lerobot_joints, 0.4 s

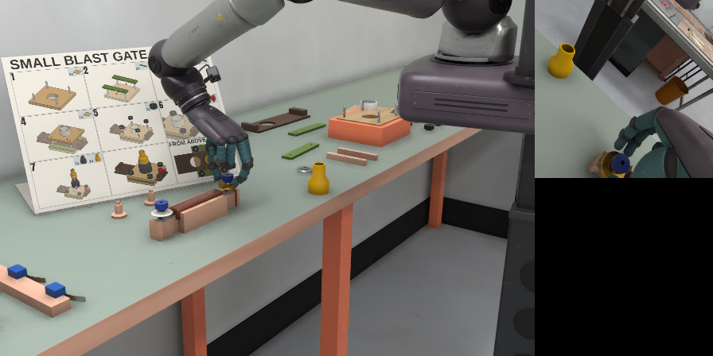R joints -54 81 -59 78 -115 -97 -13, 448 185 63, 1 0 -100, -100 5 -1, 29, tips 15 25 124, 24 69 125, 7 69 125, -10 40 66, -21 39 59. Torso joints 837. Base. Camera -133 1173 448, 43 -84 -32, -89 -45 0
{"j1.pos": -54.4, "j2.pos": 81.0, "j3.pos": -58.8, "j4.pos": 78.0, "j5.pos": -115.1, "j6.pos": -97.4, "j7.pos": -12.6, "grip.pos": 30, "thumb_x.pos": 15.2, "thumb_y.pos": 24.9, "thumb_z.pos": 124.3, "index_x.pos": 23.9, "index_y.pos": 68.7, "index_z.pos": 125.2, "middle_x.pos": 6.7, "middle_y.pos": 69.0, "middle_z.pos": 125.3, "ring_x.pos": -9.9, "ring_y.pos": 40.4, "ring_z.pos": 66.0, "little_x.pos": -21.2, "little_y.pos": 38.6, "little_z.pos": 59.4, "t1.pos": 837.0, "forward.pos": 0.0, "left.pos": 0.0, "turn_left.pos": 0.0}

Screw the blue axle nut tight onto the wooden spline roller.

{"j1.pos": -67.3, "j2.pos": 82.8, "j3.pos": -61.6, "j4.pos": 79.6, "j5.pos": -134.3, "j6.pos": -85.8, "j7.pos": -50.2, "grip.pos": 30, "thumb_x.pos": 15.0, "thumb_y.pos": 24.5, "thumb_z.pos": 124.3, "index_x.pos": 23.9, "index_y.pos": 69.1, "index_z.pos": 125.3, "middle_x.pos": 6.6, "middle_y.pos": 69.3, "middle_z.pos": 125.3, "ring_x.pos": -9.9, "ring_y.pos": 40.6, "ring_z.pos": 65.4, "little_x.pos": -20.7, "little_y.pos": 38.6, "little_z.pos": 58.9, "t1.pos": 836.9, "forward.pos": -0.1, "left.pos": 0.0, "turn_left.pos": 0.0}
